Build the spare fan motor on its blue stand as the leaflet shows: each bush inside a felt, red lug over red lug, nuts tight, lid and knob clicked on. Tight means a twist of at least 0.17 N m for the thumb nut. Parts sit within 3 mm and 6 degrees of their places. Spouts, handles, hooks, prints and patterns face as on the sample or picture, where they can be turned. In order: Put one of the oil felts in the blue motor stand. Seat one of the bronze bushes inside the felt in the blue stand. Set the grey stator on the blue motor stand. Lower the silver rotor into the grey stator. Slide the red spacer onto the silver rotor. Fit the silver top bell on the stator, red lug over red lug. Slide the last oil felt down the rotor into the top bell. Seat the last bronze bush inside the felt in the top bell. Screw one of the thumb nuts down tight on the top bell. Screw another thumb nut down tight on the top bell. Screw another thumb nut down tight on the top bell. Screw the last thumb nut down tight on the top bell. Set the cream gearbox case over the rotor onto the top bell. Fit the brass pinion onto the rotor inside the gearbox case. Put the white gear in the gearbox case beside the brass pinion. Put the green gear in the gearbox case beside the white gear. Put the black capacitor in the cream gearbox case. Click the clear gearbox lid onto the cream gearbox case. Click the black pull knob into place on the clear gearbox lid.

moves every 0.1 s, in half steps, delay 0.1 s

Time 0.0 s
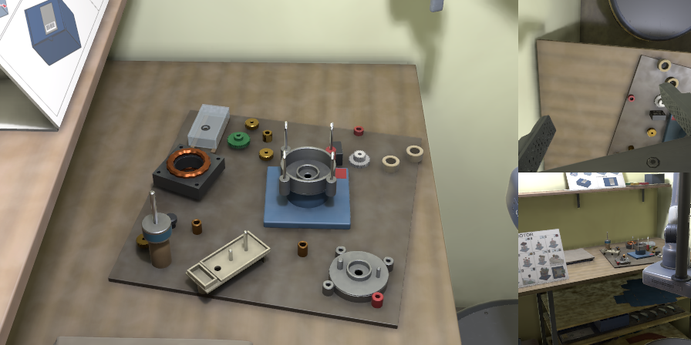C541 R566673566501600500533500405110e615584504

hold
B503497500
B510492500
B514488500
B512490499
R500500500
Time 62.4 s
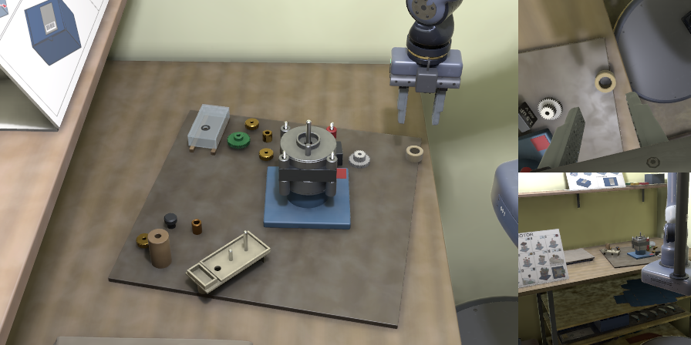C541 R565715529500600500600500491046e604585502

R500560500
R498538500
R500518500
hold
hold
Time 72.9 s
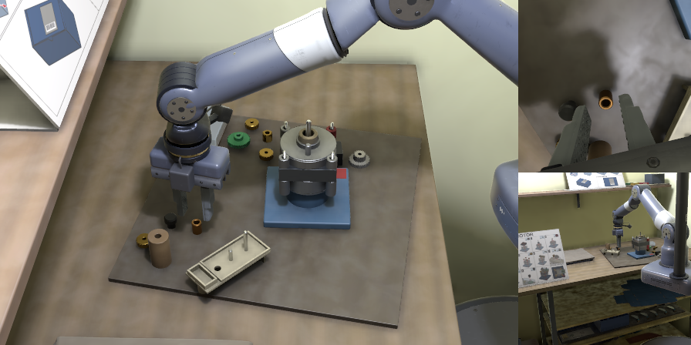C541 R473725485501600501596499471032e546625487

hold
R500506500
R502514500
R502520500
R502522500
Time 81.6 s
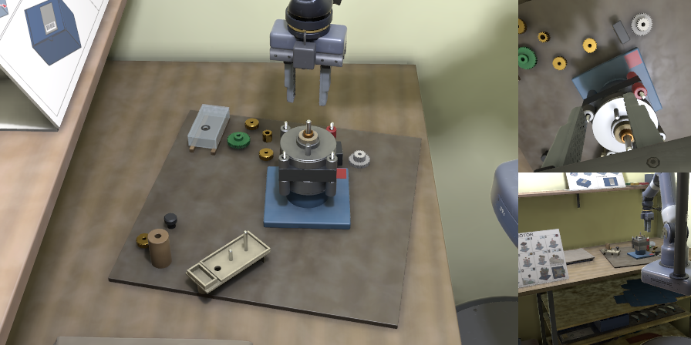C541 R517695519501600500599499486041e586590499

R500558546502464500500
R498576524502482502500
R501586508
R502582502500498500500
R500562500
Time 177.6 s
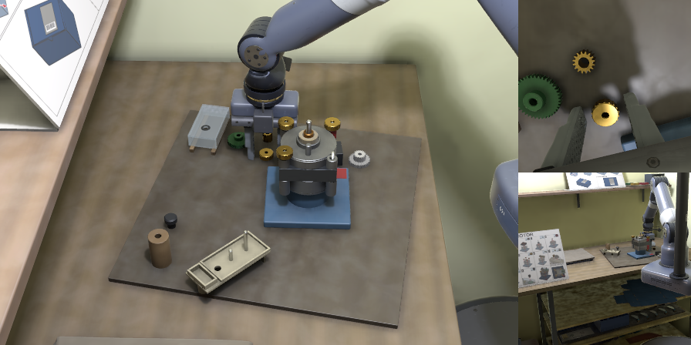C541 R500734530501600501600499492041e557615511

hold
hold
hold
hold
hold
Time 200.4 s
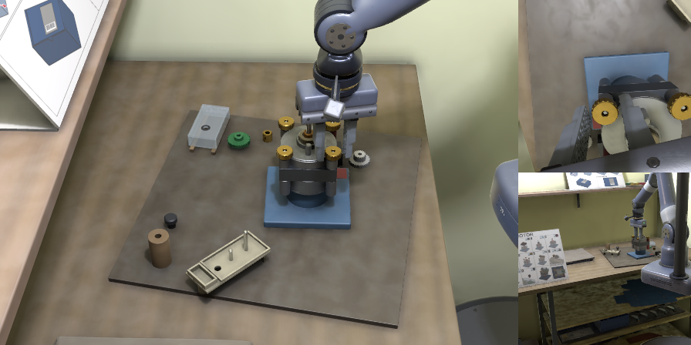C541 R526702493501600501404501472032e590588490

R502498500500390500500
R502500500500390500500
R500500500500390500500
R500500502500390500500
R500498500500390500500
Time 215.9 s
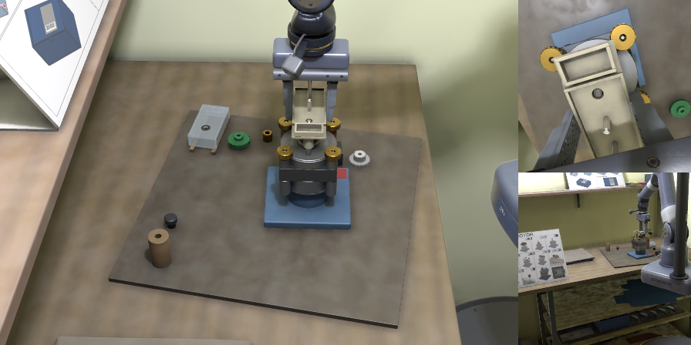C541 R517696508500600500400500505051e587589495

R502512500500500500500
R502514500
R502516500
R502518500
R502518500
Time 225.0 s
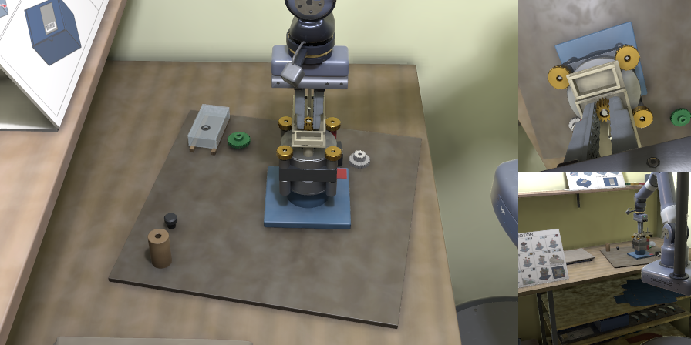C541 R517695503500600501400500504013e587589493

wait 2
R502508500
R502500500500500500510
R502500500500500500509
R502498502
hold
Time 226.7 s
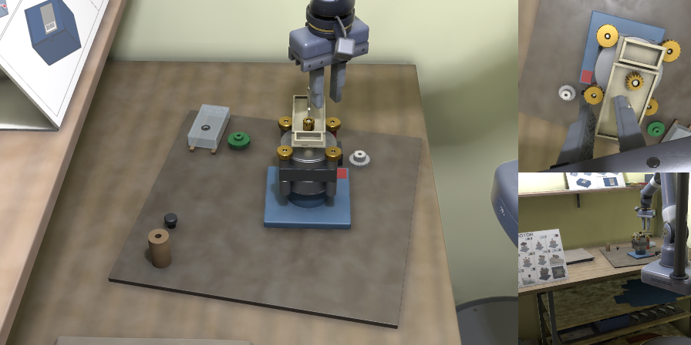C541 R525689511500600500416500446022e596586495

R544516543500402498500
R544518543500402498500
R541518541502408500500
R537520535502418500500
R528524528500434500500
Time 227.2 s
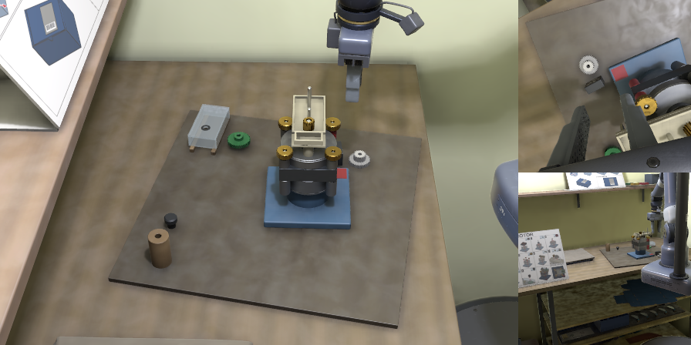C541 R537693522501600500491500400034e601585497

R520546518500456500500
R509570509502480500500
R502586502
R500584500
R500566500500500500500
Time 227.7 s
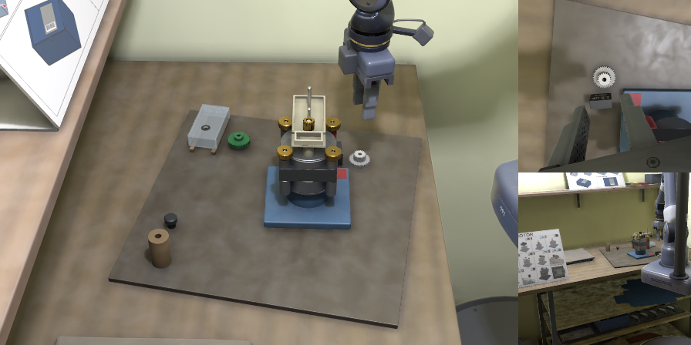C541 R541708527501600501526500403034e594588502

R500542500
R500518500
hold
hold
R500508500
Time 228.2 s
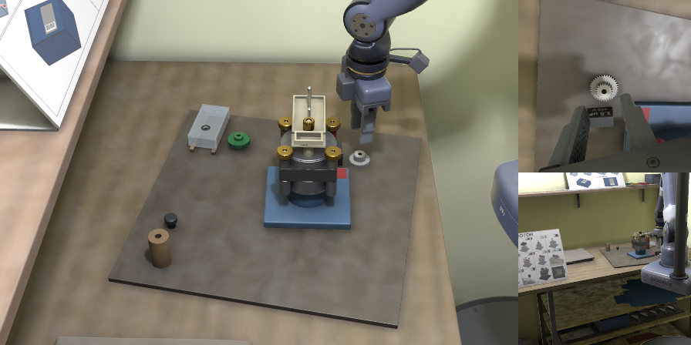C541 R541719527501600500526500403034e586591506

R500518502
R502530502
R502538502
R500542500
R500538500
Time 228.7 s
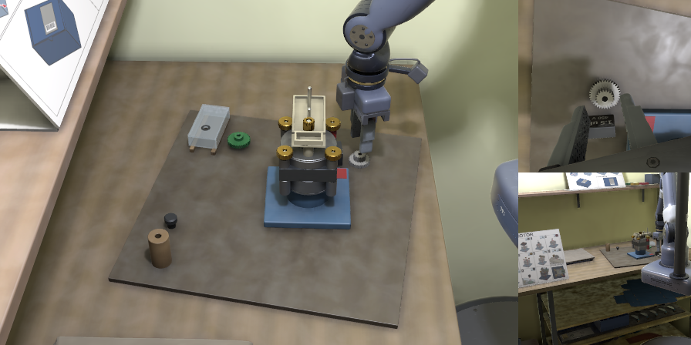C541 R541725527501600500526500403034e582594508

R500528500
R502520500
hold
hold
hold
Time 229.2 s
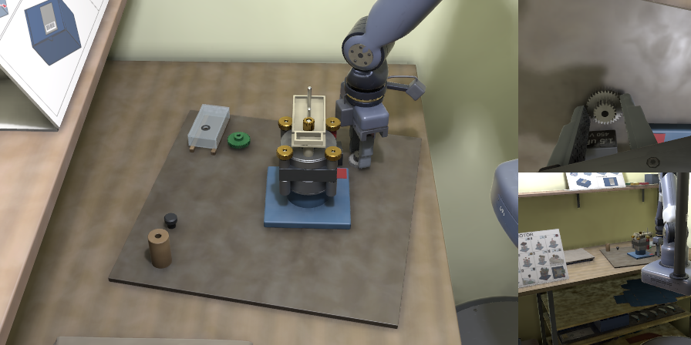C541 R541732527501600500526500403034e576598510

R500500500500500500466
hold
hold
hold
hold
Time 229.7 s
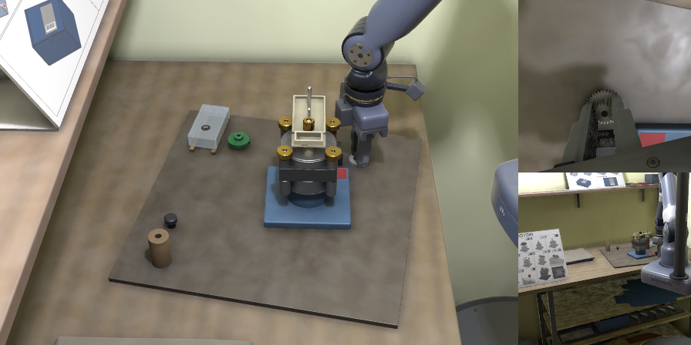C541 R541732527501600500526500403017e576598510

hold
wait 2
R502482500
R500462500
R498434496500498500500
R493410493500494500500
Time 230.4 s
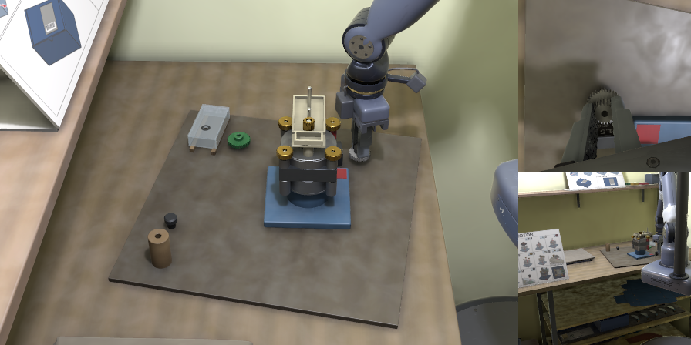C541 R541727527501600500526500403017e579596509

R485394485500486500500
R474388480500478500500
R468386477500474500500
R468392475498474500500
R466404475498474500500
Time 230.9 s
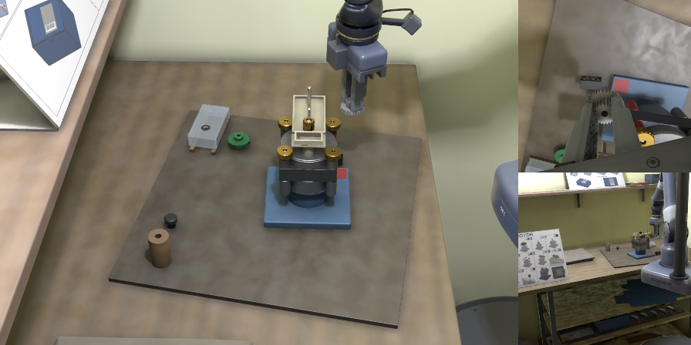C541 R535697522500600501542501409017e596586499

R466422475500472498500
R470448478500476498500
R474468480500480500500
R468486477500474500500
R458496471500468500500
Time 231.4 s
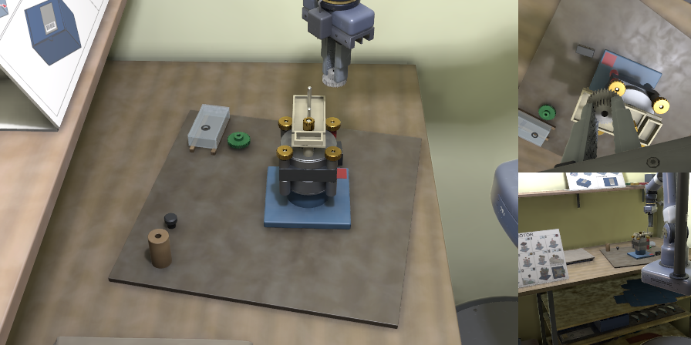C541 R527681516501600501562500421017e600585495

R455508468498466500500
R464516473498472502500
R479524484500484502500
R492528495500492500500
R498518500
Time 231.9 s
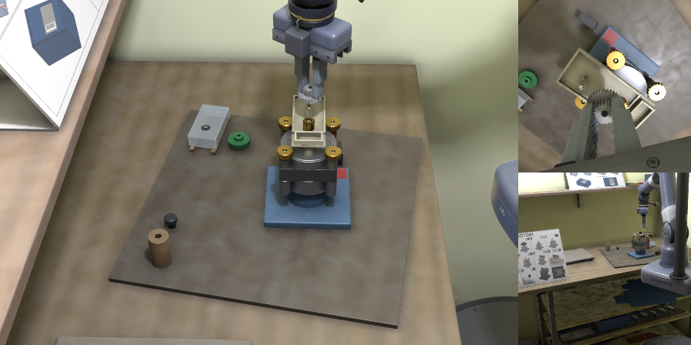C541 R517685509501600501579500438017e592587495

hold
hold
hold
R502504500500502500500
R504508500500504500500
R502510500
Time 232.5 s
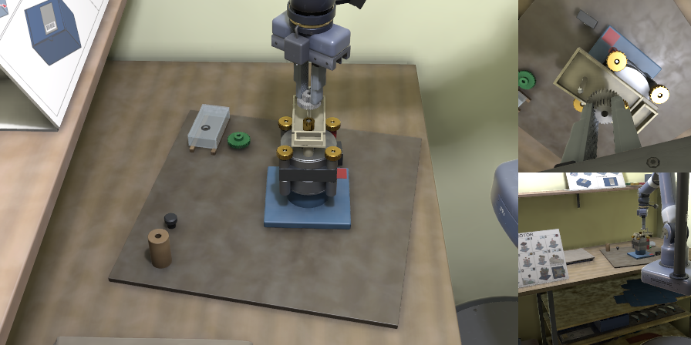C541 R517687509501600500579500438017e590588495

R502510500
R502510500
R502508500
R500508502
R500510502
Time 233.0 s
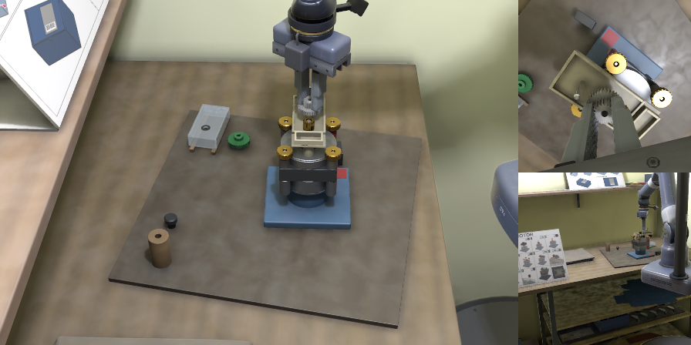C541 R518690509501600500578500438017e589588495

R500510500
R502510500
R502510500
R500510500
R500510500
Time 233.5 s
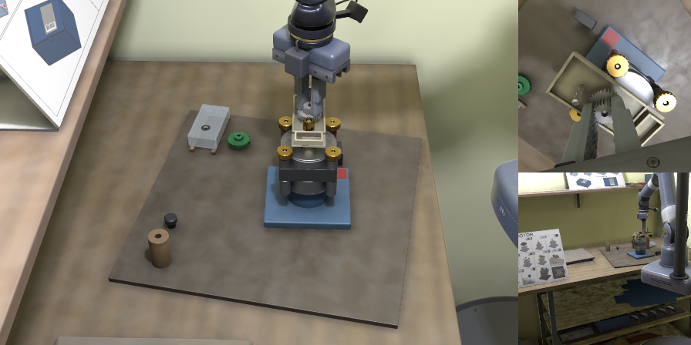C541 R518693509501600500578500438017e588589495

R502510500
hold
hold
hold
R500498502500500500510
R500498502500500500509
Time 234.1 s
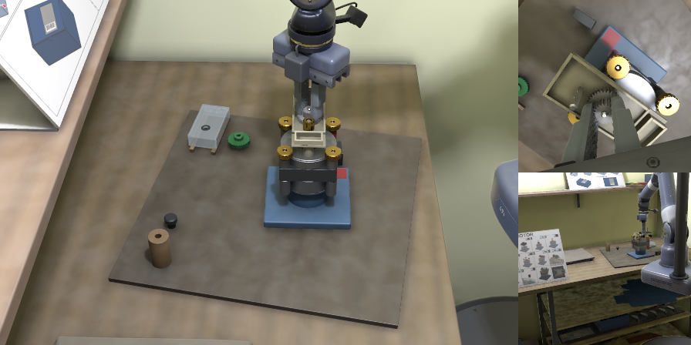C541 R518695509501600500578500438017e587589496

hold
R502500500
R502490500
R502474500
R502458500
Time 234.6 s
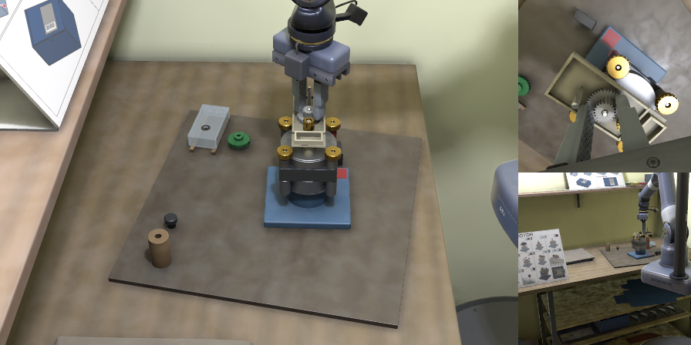C541 R518693510501600500578500438026e587589496

R500450500
R495458506500506500528
R485480515500520500500
R472494528500534500500
R463500539500546500500
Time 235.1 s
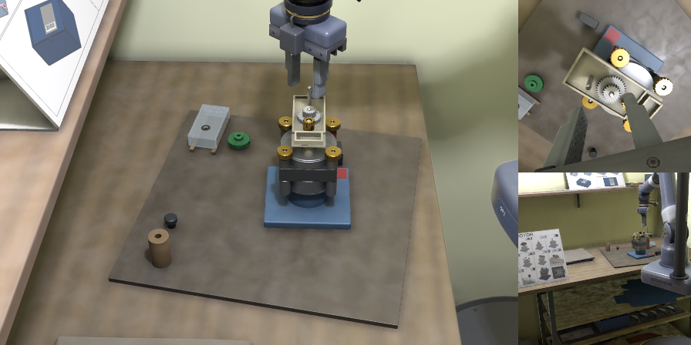C541 R515684512501600500571500430044e590588495

R456506548500556500500
R450516552500562500500
R446524557500566500500
R443526559500570502500
R443526561500572502500
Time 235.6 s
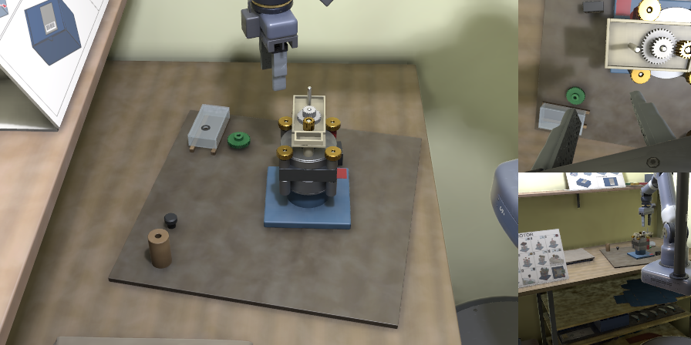C541 R502688526501600500523500403054e578595502

R445526559500572500500
R452530552502562500500
R461536539502548502500
R476554524500530502500
R491584511500514502500
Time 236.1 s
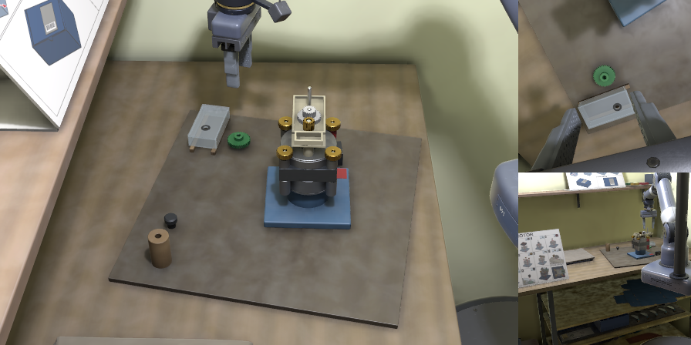C541 R489697539501600500467501405054e564607511

R498596502
R502594500
R500574500
R502552498500500500500
R502528498
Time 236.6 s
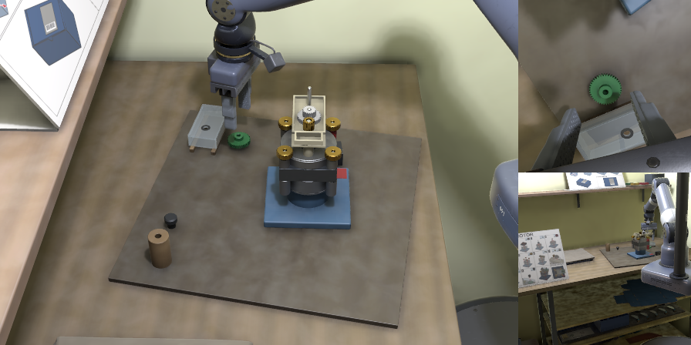C541 R488720540500600500464501407054e556617514

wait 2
R502498500
hold
R502504500
R502514500
R502526500
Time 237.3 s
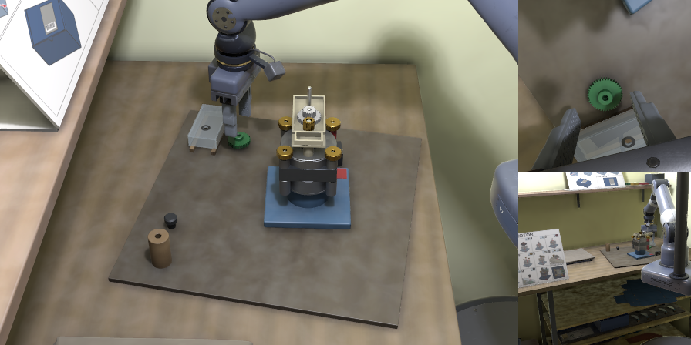C541 R488723540500600500464501407054e555618514

R500536500
R500538500
R502528500
R502516500
hold
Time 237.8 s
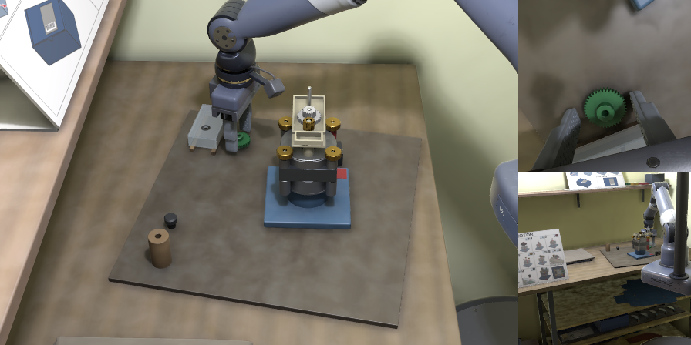C541 R488732540501600500464501407054e552623516

hold
R502498498500500500460
R502498498500500500460
R502498500500500500460
R502498500500500500460
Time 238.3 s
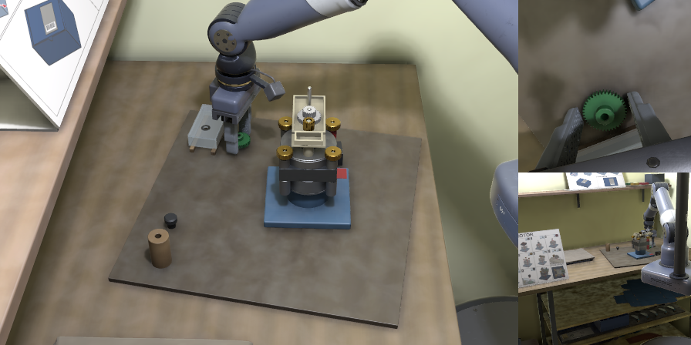C541 R488733540501600500464501407040e552623516

R502500500500500500490
R502500500500500500490
R502500500500500500490
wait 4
R502484500
R502466500
R504442498500502500500
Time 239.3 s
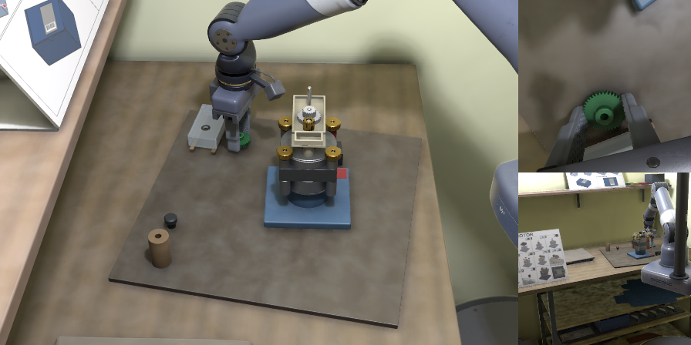C541 R488732540501600500464501407037e552623515

R511426491500506500500
R528416480500518500500
R544414468500528500500
R549412462500534500500
R553410460500536500500
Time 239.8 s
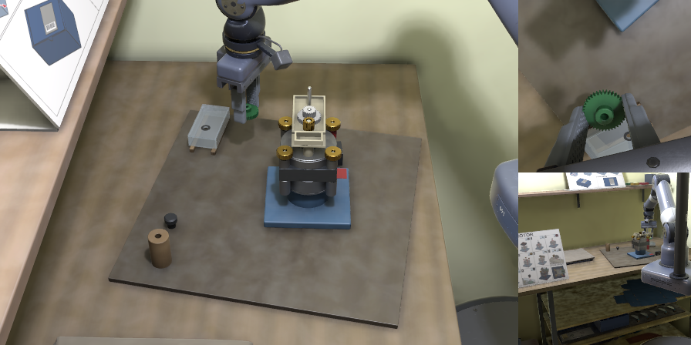C541 R493713536500600501453501412037e562610511

R555410459500536500500
R555412459500536498500
R555418459498538498500
R553430462498536500500
R549452464500534500500
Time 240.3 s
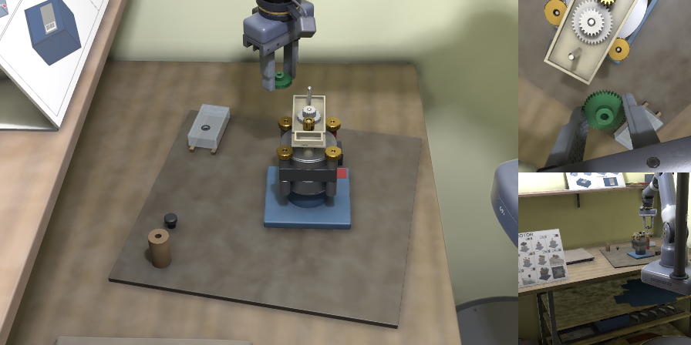C541 R507689525501600501426501433037e580593502

R544474468500530498500
R532490475500522498500
R523500482500516500500
R511502491
hold
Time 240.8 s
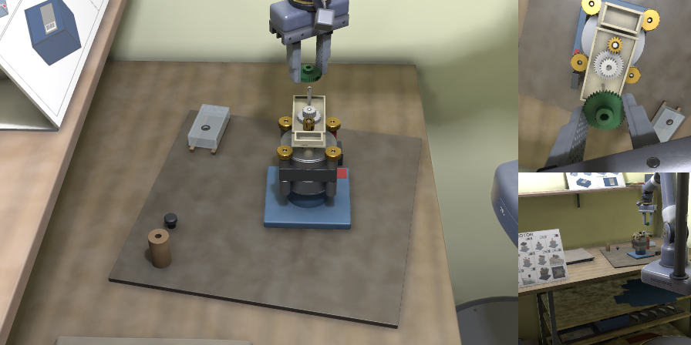C541 R518682517501600501411501454037e592588497

hold
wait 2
R502502500
R500506502498502500500
R500508502
R500510500500500500500
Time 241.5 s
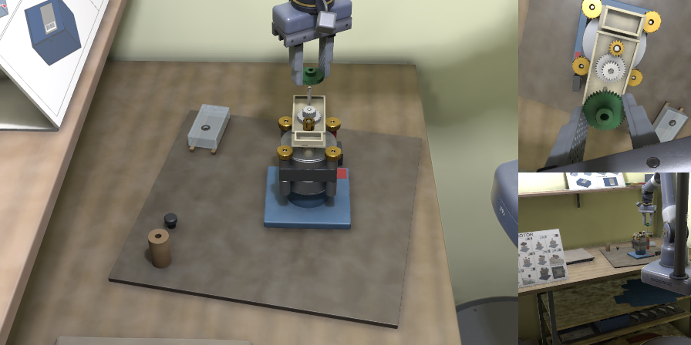C541 R518683517501600500411501455037e592588497

R502510500
R502510500
R500510500
R500510500
R502510500
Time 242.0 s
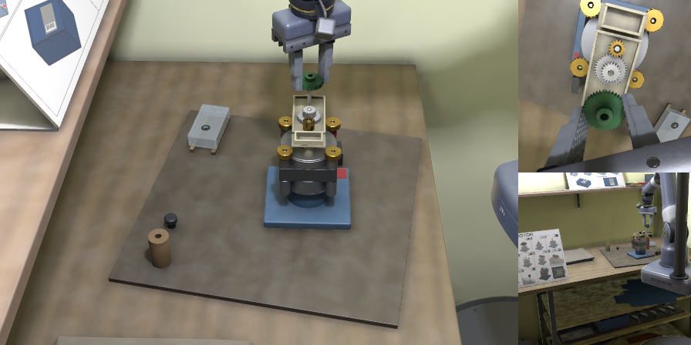C541 R518686517501600500411501455037e590588497

R502510500
R500510500
R500510500
R502510500
R502510500
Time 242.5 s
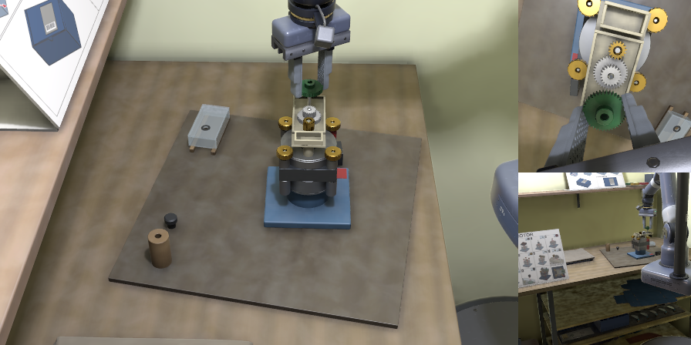C541 R518689517501600500411501455037e589589498

R500510500
R500510500
R502510502
R502510502
R502510500
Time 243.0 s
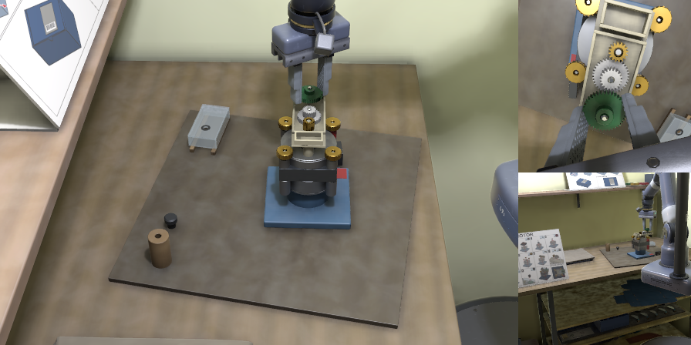C541 R518692517501600500411501455037e588589498

R500510500
R500508500
R500508500
R502508500
hold
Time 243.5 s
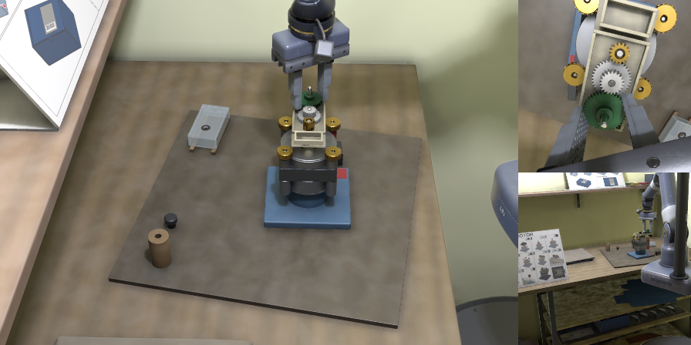C541 R518695517501600500411501455037e587590498

hold
hold
R500500500500500500513
hold
hold
hold
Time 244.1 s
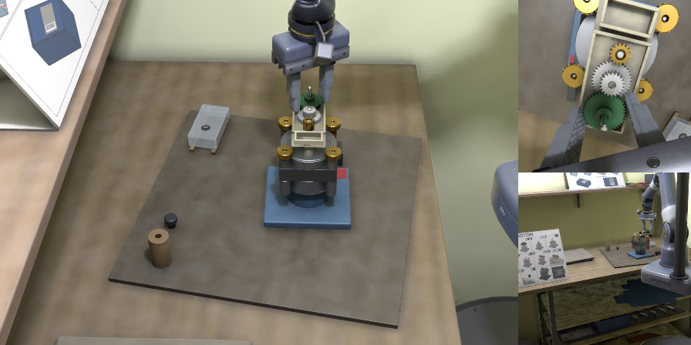C541 R518695517501600500411501455048e586590498

R502490500
R502474500
R504460504500512500500
R509456507500532500500
R515462511500554500500
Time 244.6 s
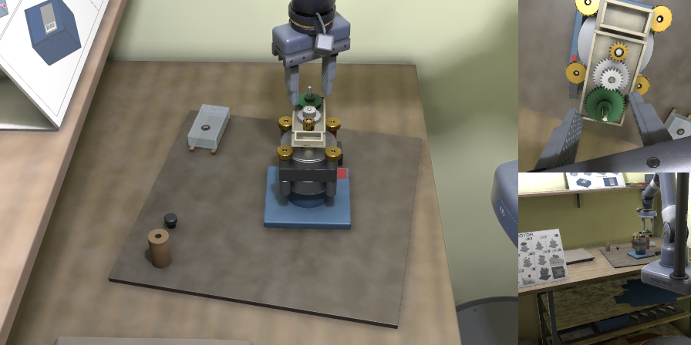C541 R518691517501600500409501458050e589589498

R519472514500572500500
R519484516500580500500
R519496516500580500500
R521510516500582500500
R522522518500588500500
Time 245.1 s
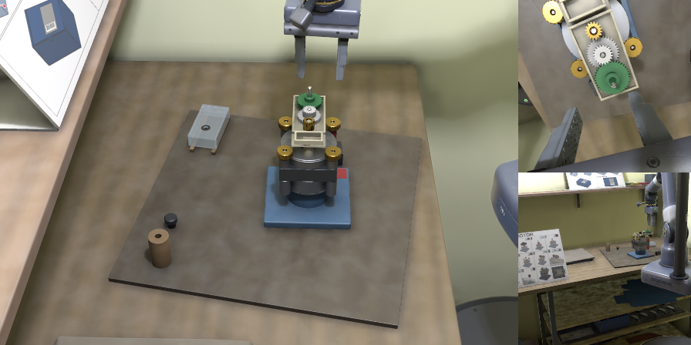C541 R523684521501600500402501521050e594587498

R524528520500596500500
R524530520500600500500
R524530520500598500500
R522528518500592500500
R519534514500576500500
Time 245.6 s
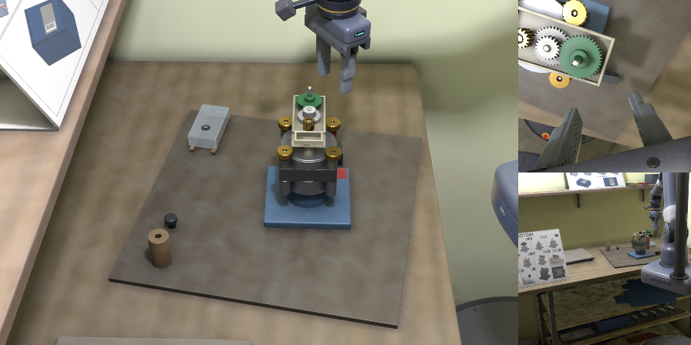C541 R529692526501600500455500589050e595587500

R513546509500550500500
R506550505502526500500
R502542502
R500526500
R500512500
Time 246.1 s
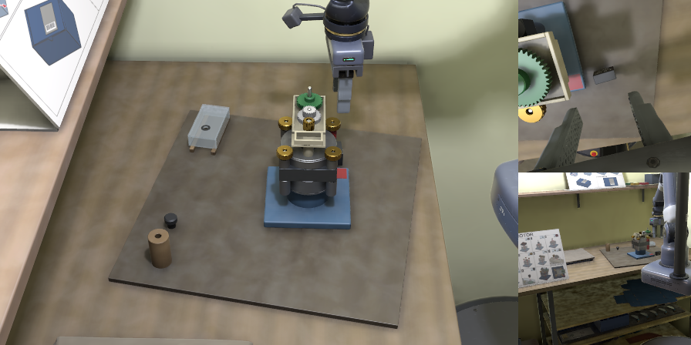C541 R532703529501600501495500600050e591589503

hold
hold
hold
R502508500
R502520502
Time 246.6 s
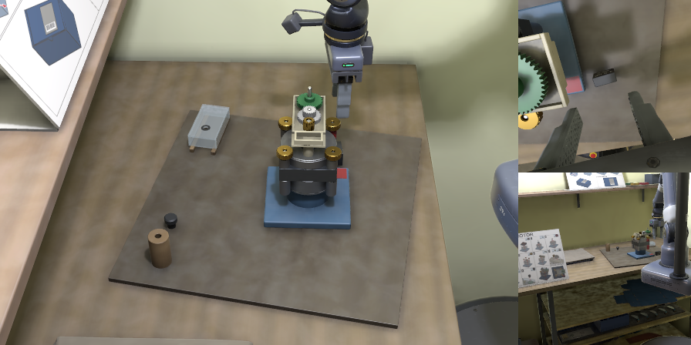C541 R532705529501600501495499600050e589589503

R500534502500502500500
R500544500
R500552500
R500552500
R500554500
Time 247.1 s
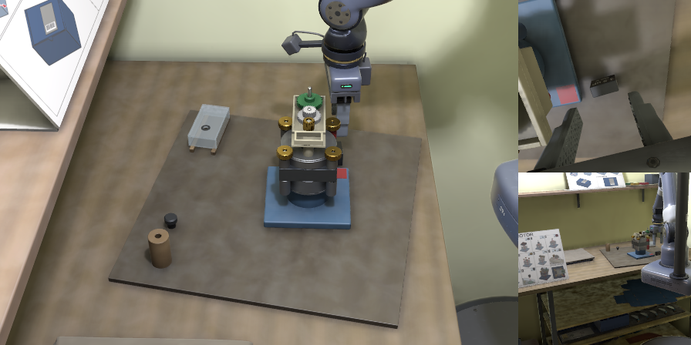C541 R532716529501600501496499600050e583593506

R502552500
R502548502
R502504500
hold
hold
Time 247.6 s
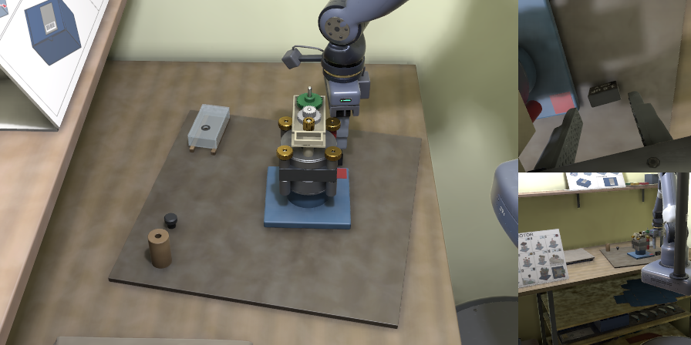C541 R532721529501600500496500600050e579595508

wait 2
R500500500500500502496
R500500500501500508500
R500500500499500518500
R502498500500500524500
R500498500500500528500
